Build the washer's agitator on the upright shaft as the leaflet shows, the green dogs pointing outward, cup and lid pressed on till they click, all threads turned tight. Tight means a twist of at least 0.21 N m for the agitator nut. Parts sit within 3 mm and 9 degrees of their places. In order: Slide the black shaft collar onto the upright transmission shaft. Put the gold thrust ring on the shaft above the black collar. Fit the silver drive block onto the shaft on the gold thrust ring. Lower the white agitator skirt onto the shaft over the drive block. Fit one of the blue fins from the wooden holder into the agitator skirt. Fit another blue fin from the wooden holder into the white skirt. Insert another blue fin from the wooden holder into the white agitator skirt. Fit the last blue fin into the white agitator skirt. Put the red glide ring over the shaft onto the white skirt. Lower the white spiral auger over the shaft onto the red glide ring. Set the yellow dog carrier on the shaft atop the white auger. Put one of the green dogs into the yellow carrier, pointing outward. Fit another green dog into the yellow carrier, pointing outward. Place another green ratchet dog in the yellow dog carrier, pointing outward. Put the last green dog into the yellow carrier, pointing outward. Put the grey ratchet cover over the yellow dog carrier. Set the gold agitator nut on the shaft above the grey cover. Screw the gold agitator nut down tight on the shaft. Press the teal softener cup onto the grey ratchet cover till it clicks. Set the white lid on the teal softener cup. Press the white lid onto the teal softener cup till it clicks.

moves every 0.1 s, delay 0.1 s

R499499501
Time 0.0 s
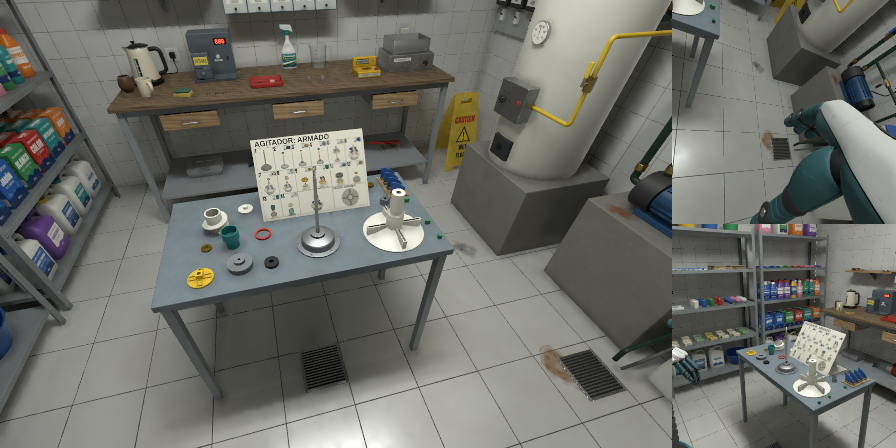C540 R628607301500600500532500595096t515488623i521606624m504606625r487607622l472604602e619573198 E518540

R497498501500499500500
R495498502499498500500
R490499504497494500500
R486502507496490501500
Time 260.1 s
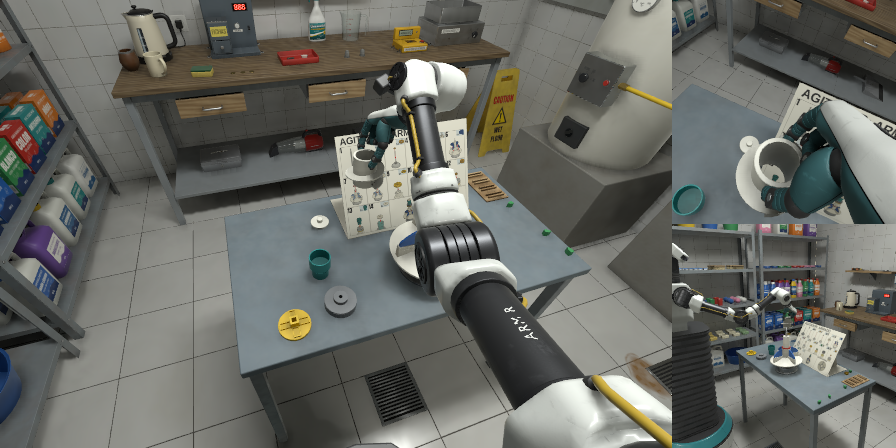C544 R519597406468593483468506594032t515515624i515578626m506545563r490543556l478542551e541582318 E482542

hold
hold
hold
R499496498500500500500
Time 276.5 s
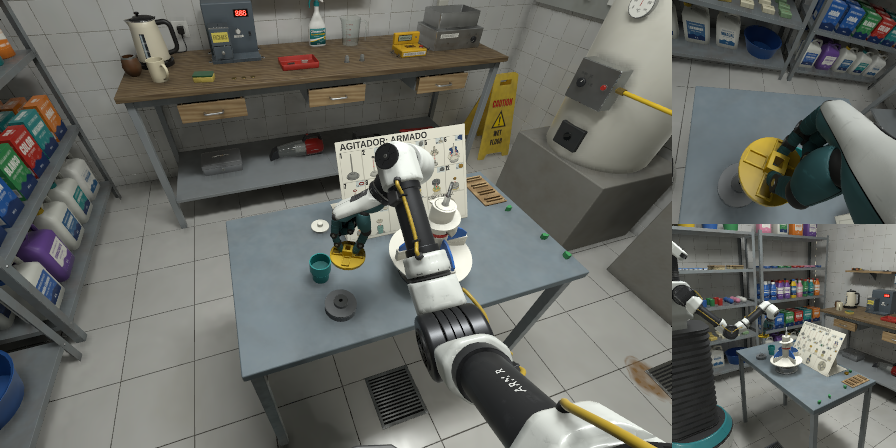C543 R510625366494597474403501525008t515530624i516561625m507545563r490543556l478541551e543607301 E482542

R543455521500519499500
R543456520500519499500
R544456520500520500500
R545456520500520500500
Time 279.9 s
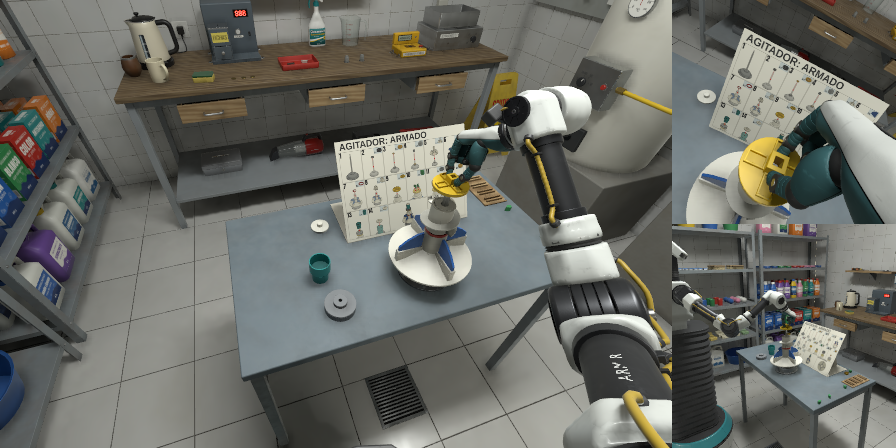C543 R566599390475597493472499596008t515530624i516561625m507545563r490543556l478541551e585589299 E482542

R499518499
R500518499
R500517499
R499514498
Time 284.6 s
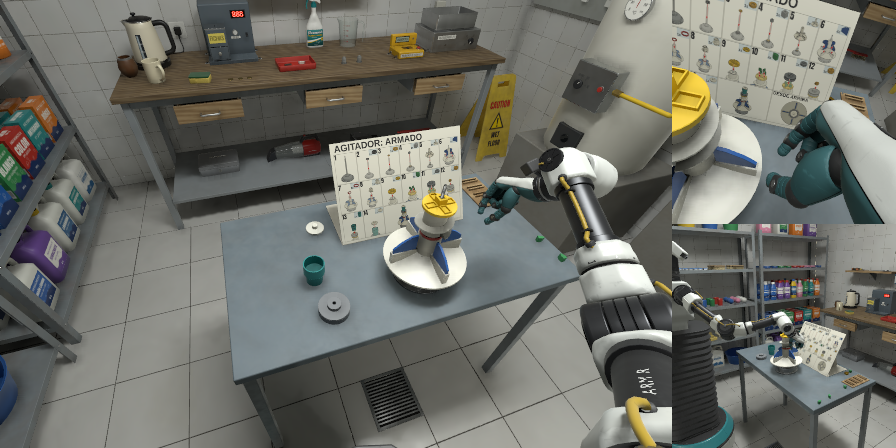C543 R593626391462592494491503600010t515529625i515565626m506543575r490540566l479539560e592588293 E482542

B506459499
B507453499
B508449499
B508446500
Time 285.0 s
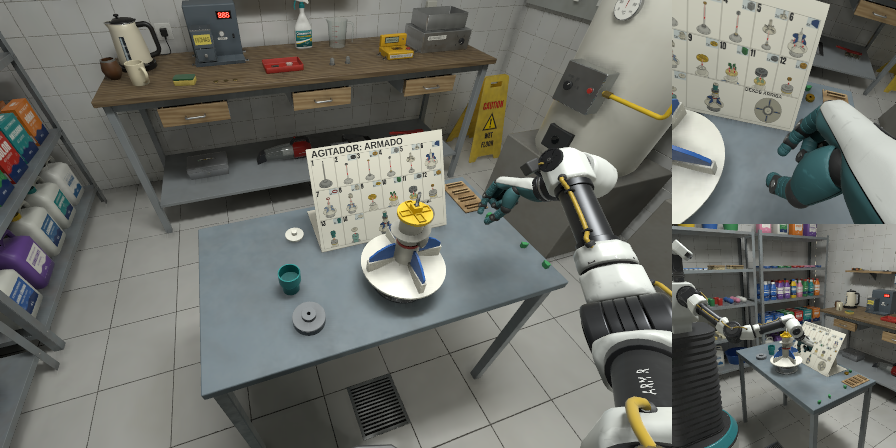C543 R593626391462592494491503600011t515529625i515565626m506543575r490540566l479539560e590588292 E482542

B508444500
B508443500
B509442499
B508444499
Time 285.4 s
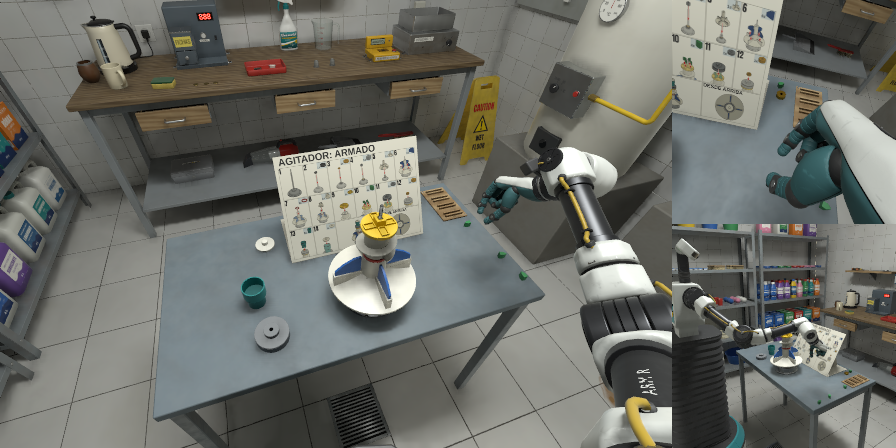C543 R592626391462592493491503600011t515529625i515565626m506543575r490540566l479539560e590588291 E482542

B508445499
B508449500
B507452500
B506457500
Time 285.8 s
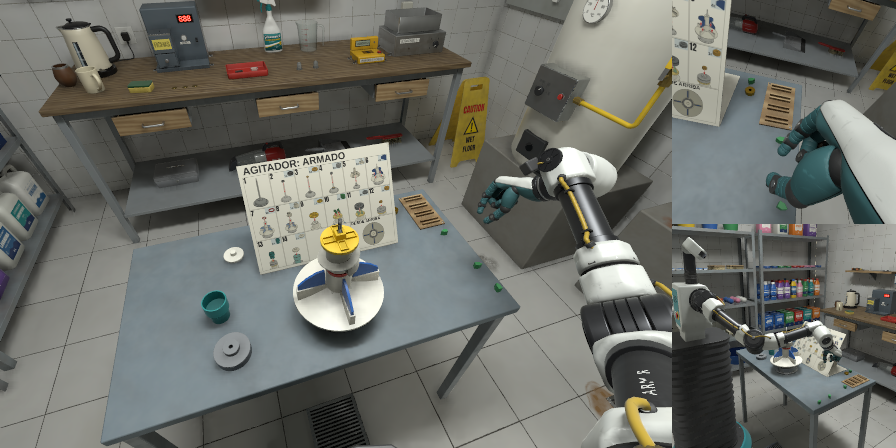C543 R592626391462592493491503600011t515529625i515565626m506543575r490540566l479539560e590588291 E482542

B505463500
B505469500
B504476500
B503483500
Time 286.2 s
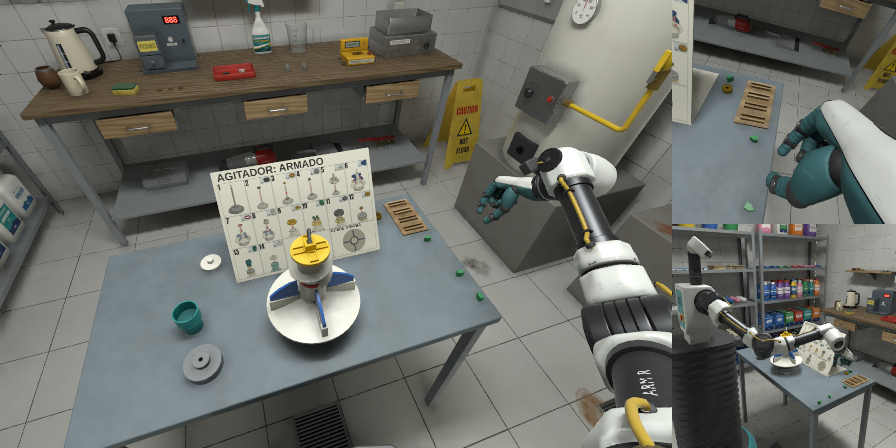C544 R592626391462592493491503600011t515529625i515565626m506543575r490540566l479539560e590588291 E482542

B501491500
hold
hold
hold
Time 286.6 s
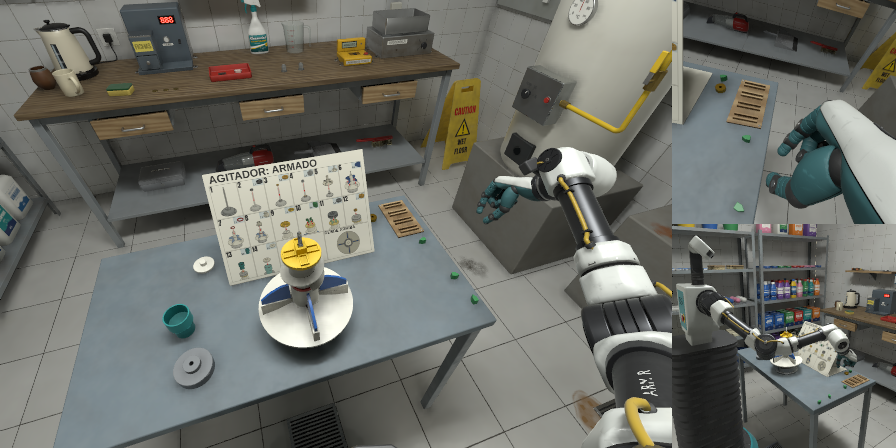C544 R592626391462592493491503600011t515529625i515565626m506543575r490540566l479539560e592588292 E482542

hold
hold
hold
hold
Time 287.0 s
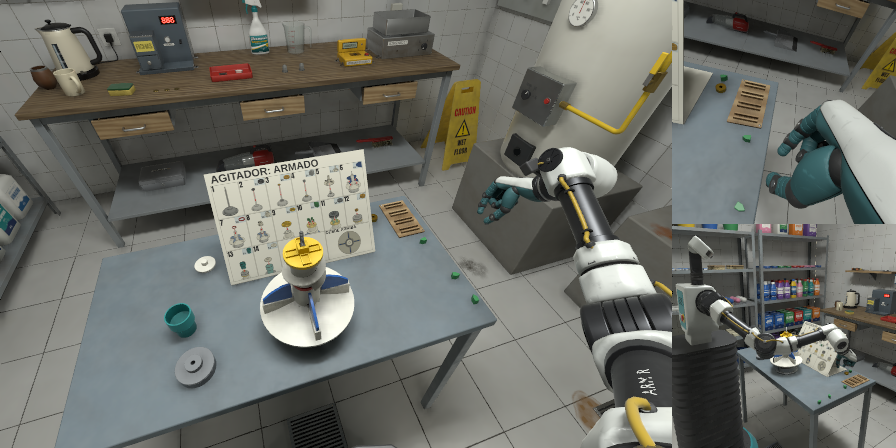C543 R592626391462592493491504600011t515529625i515565626m506543575r490540566l479539560e592588293 E482542

hold
R500515493500501503500
R502533489500503505500
R504550484500504507500
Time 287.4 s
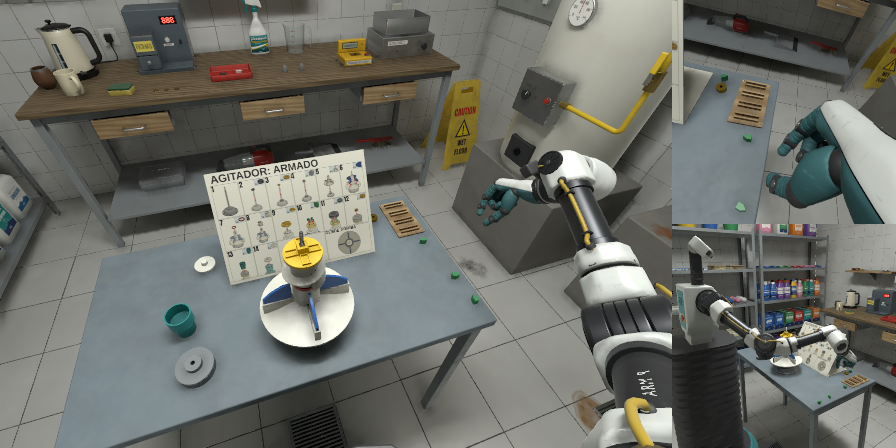C543 R593630390460591494492503600011t515529625i515565626m506543575r490540566l479539560e593588292 E482542

R504552483501505508500
R504555481501506508500
R503553481502508507500
R502549482502508506500
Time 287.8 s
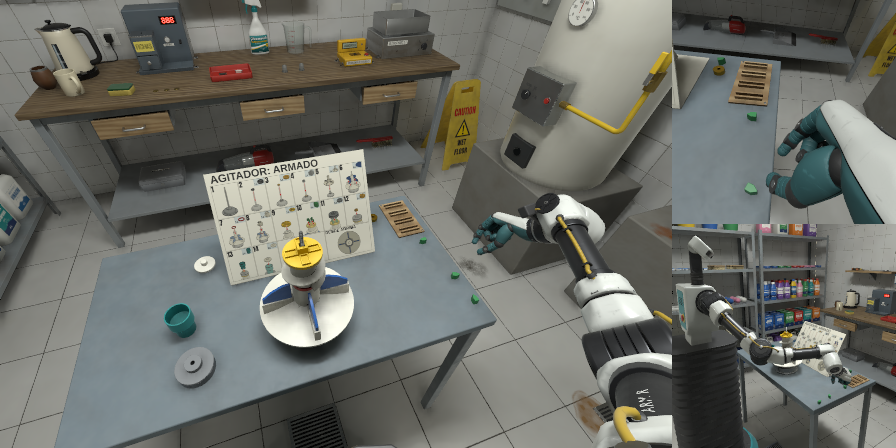C543 R594650384450587497499502600011t515529625i515565626m506543575r490540566l479539560e593594287 E482542

R501542483502508505500
R501526488
R500510494
hold
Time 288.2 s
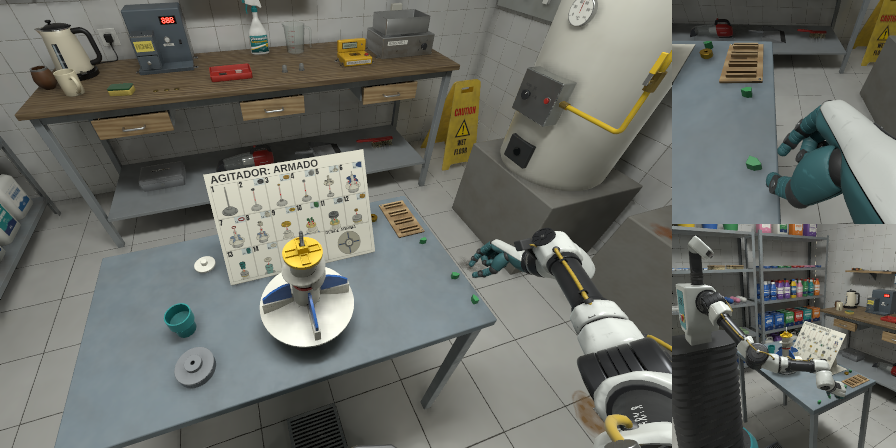C543 R594665379446584504507500600011t515529625i515565626m506543575r490540566l479539560e592599282 E482542

hold
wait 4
R498497499
hold
hold
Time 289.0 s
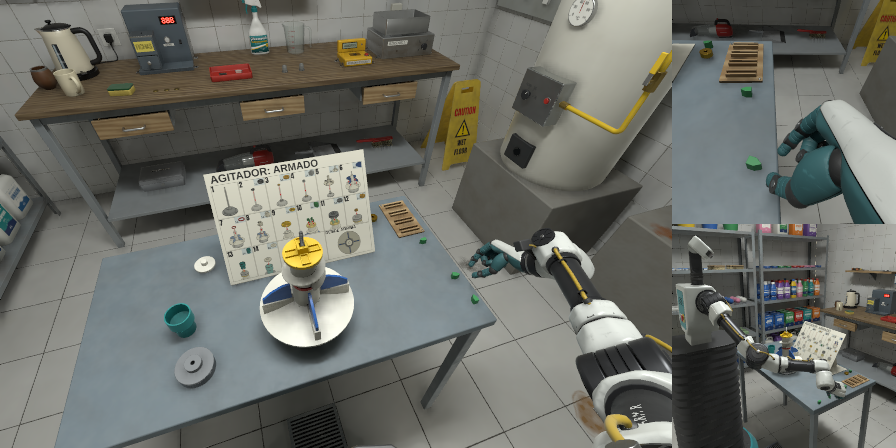C543 R594665380446584504507500600011t515529625i515565626m506543575r490540566l479539560e592599282 E482542

hold
R490505501500501500500
R482512503500502500500
R478516504
R481513503
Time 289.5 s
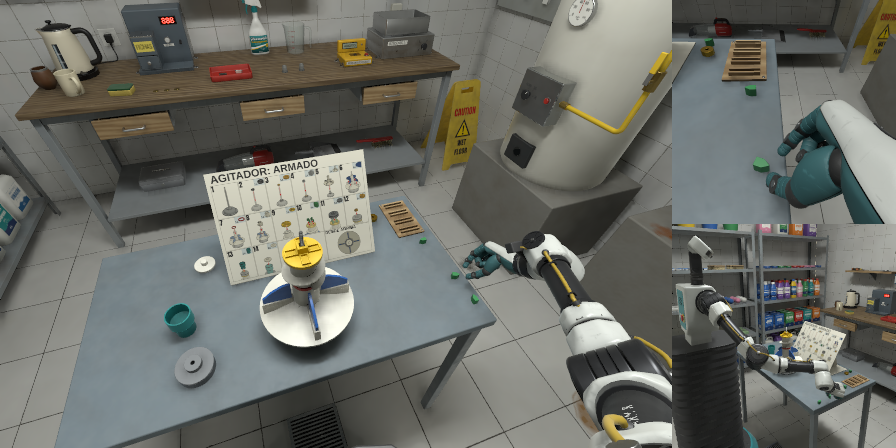C543 R590668381446584504508500600011t515529625i515565626m506543575r490540566l479539560e590601283 E482542

R485511502501501500500
R488509500
R492504499
hold
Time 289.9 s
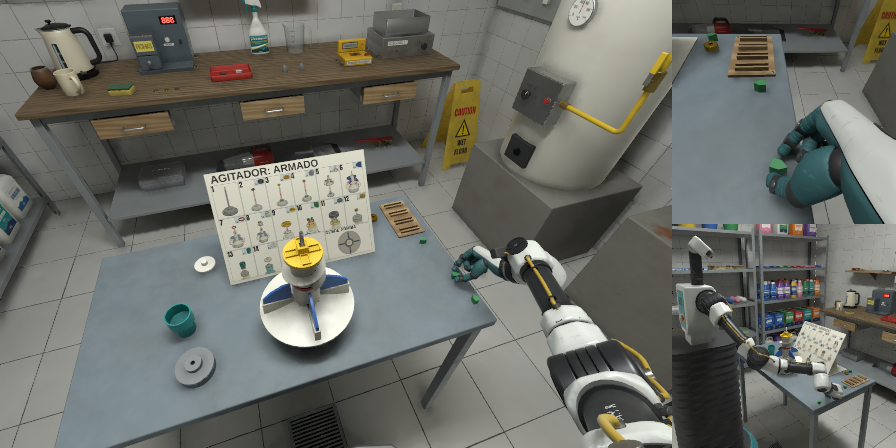C543 R585673382446584505509500600011t515529625i515565626m506543575r490540566l479539560e585604284 E482542

hold
R500498498
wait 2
R499497499t500506500i501494500
hold
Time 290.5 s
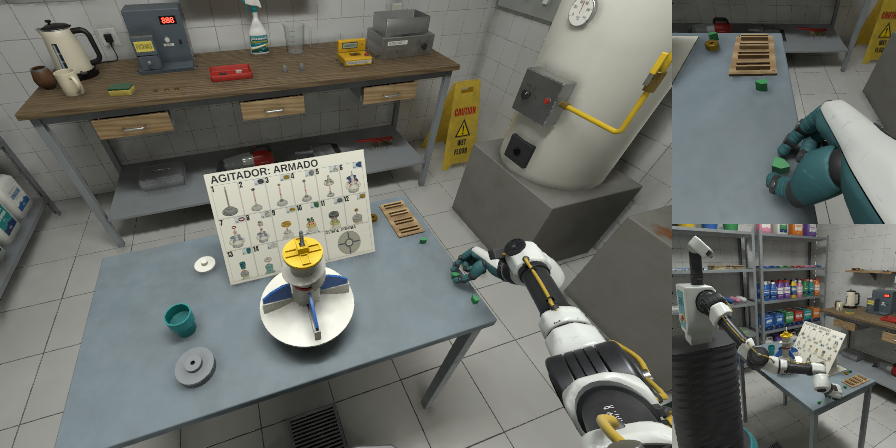C543 R585673382446584505509500600010t515529625i515565626m506543575r490540566l479539560e585604284 E482542

Rt500506500i501493500
Rt500505500i500493500
Rt500503500i500497500
Rt501505498i501495498m500500499r500500499
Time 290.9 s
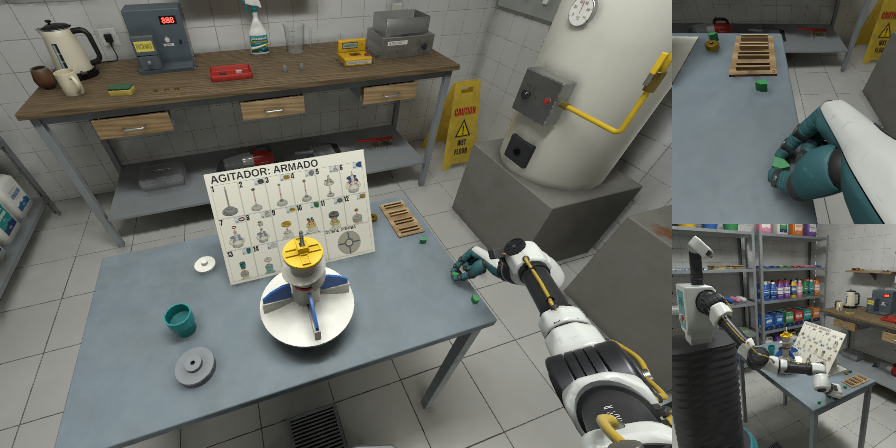C543 R585673382446584506509500600001t515534625i516558627m506543575r490540566l479539560e585604284 E482542

Rt501509497i502491496m500500497r500500497l500500498
Rt501512495i502488495l501500497
Rt501512496m500500497r500500497
Rt501512496i502488496m500500497r500500497l501501497
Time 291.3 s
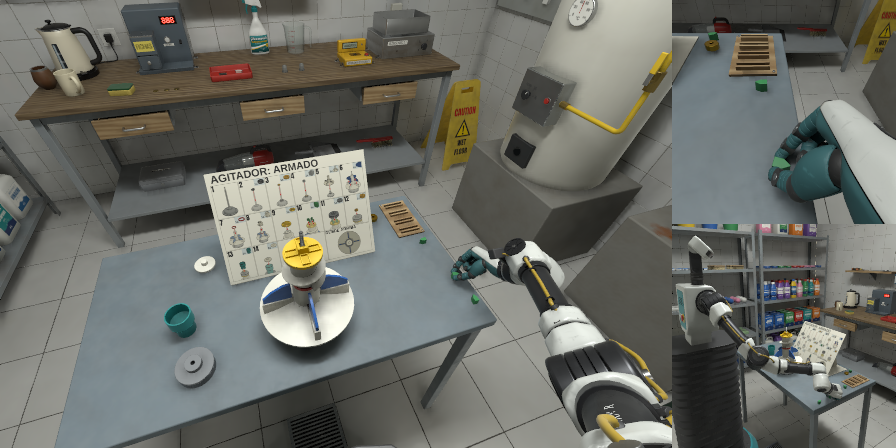C543 R585673382446584505509500600000t515535624i516557625m506544572r490540563l479539557e585604284 E482542

Rm500500497r500500497
Rm500500497r500500497l500500498
Rm500500497r500500497l500500498
R499496499
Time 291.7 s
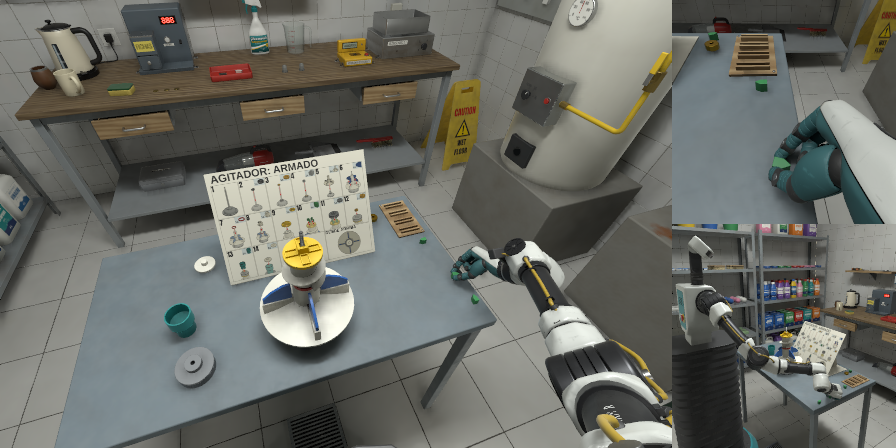C543 R585673382446584505509500600000t515535624i517557626m506544568r490540560l479540554e585604284 E482542

R499486499m500500497r500501497l500501498
R498474498
R489461496500497500500m500500497l500501498
R477454494500495501500
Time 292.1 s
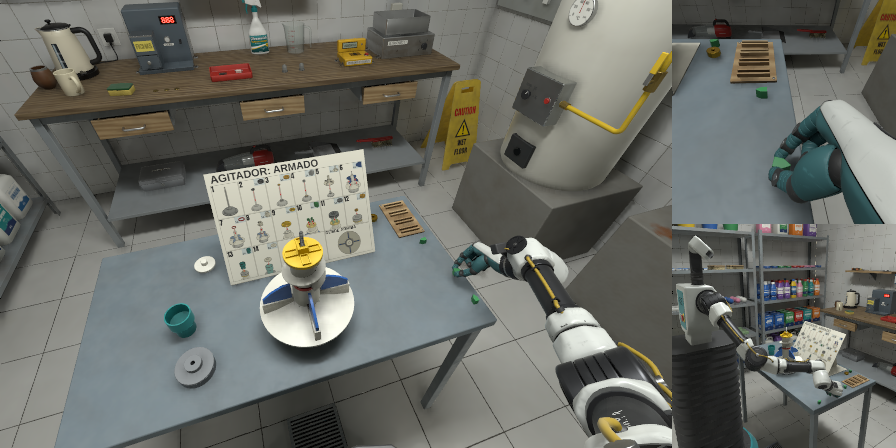C543 R585668382446584505509500600000t515535624i517557626m506544565r490541557l478541552e587604282 E482542

R464453491500492501500m500501498r499501499l500501499
R455456489500490502500
R449460488500489502500
R448462487501490502500
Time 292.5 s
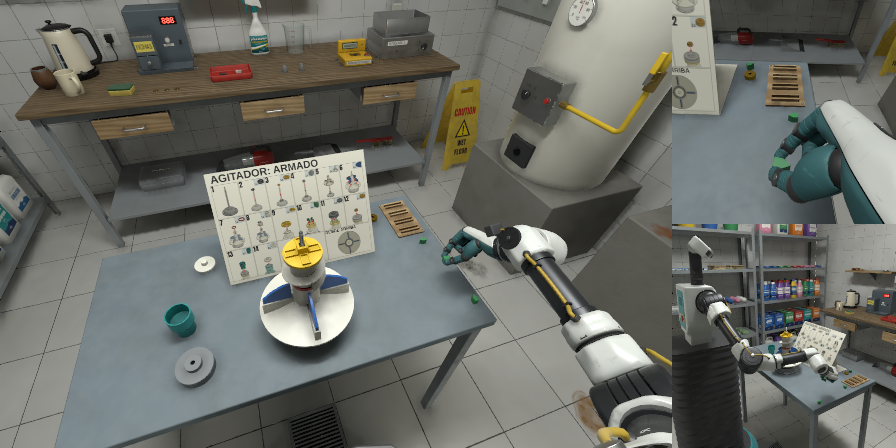C543 R571651379444583500499500600001t515535624i517557626m506545563r490542556l478542551e594602275 E482542

R448463486502491502500
R448464485503491503500
R448464485503492503500
R447464484504492504500
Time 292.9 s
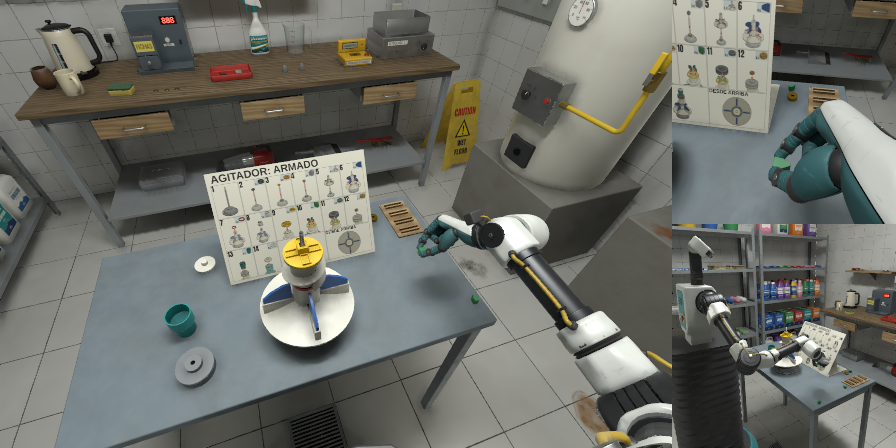C543 R551638374443582495487497599001t515535624i517557626m506545563r490542556l478542551e596602272 E482542

R447463484505493504500
R449464483505493505500
R449464482506494505500
R450464481506494506500t502512497r500501500
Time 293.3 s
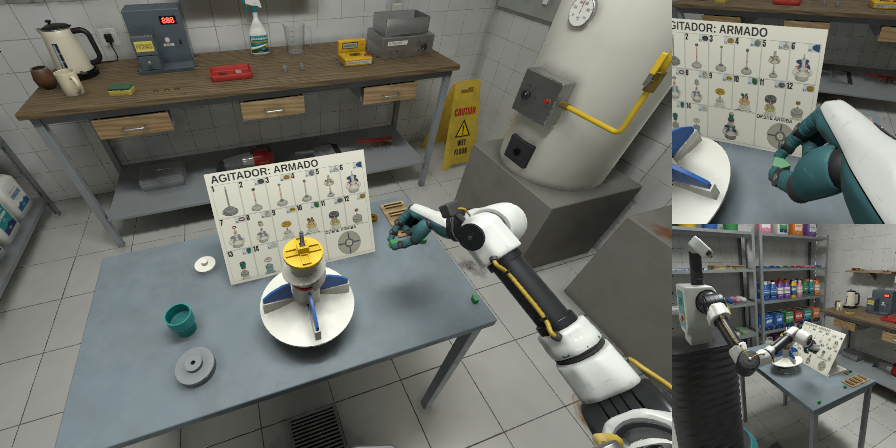C543 R534626369440579495479491597001t515535624i517557626m506545563r490542556l478542551e592606272 E482542

R450465480507495507500
R450464480507495508500
R450465479507496509500
R451467479507496510500
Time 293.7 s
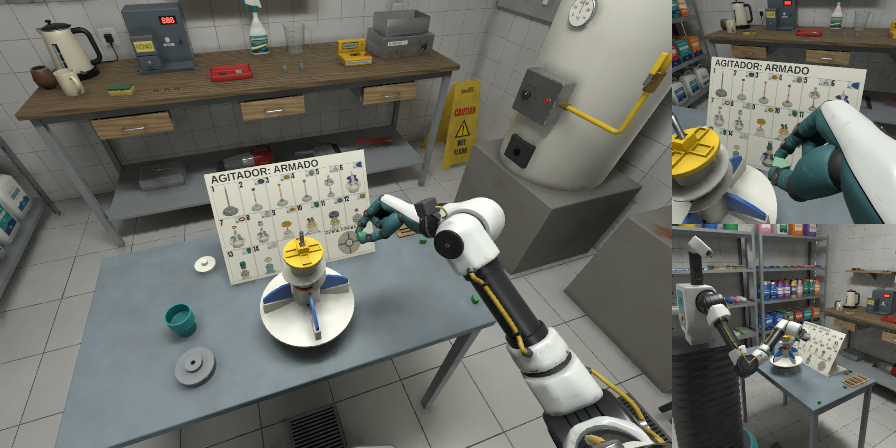C543 R513611361432574498473479594001t515536625i517557626m506545563r490543556l478542551e583613271 E482542

R452475478507496510500
R457484480507497509500
R469499485505498506500
R483512492502499503500
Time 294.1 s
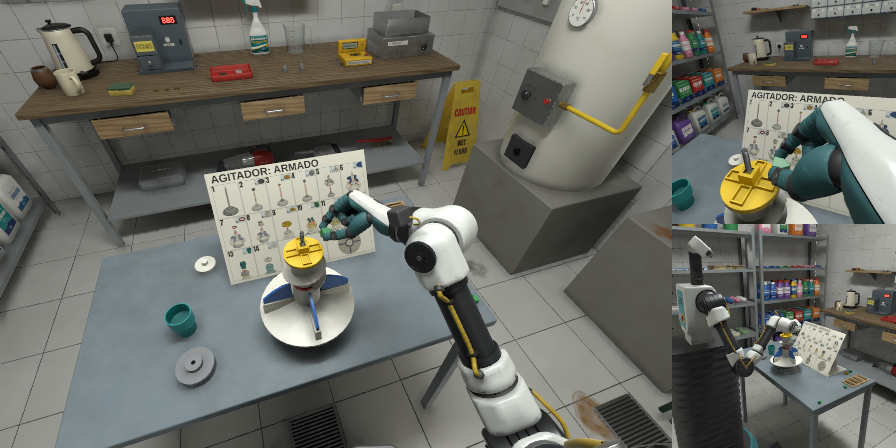C543 R495603354424565501473467590001t515536625i517557626m506545563r490543556l478542551e564623269 E482542

R494513497
hold
hold
hold
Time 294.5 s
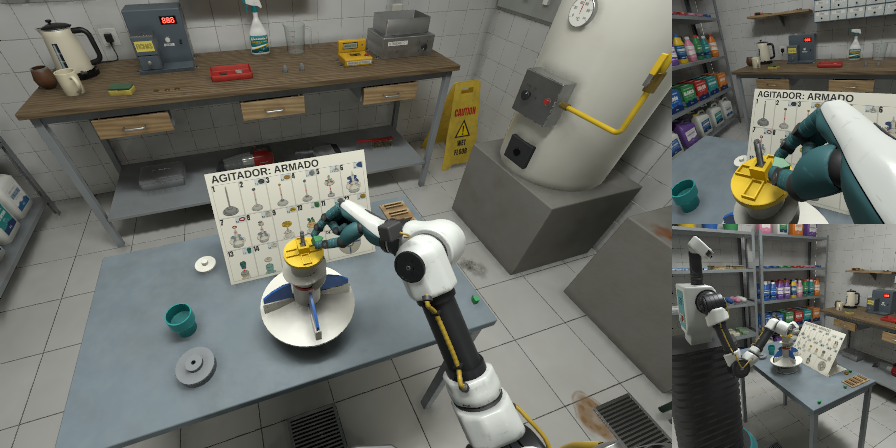C543 R493607353423564501473466590001t515536625i517557626m506545563r490543556l478542551e558626265 E482542

hold
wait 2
R499499499t503512496
hold
hold
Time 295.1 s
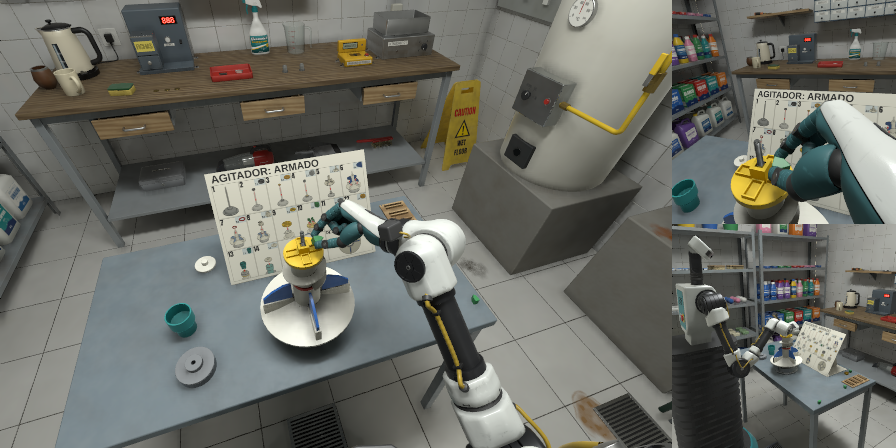C543 R493607353423564501473466590001t515536625i517557626m506545563r490543556l478542551e558626265 E482542

R497503499497503503500
R496506499495505505500
R496508499495505504500
R497506499
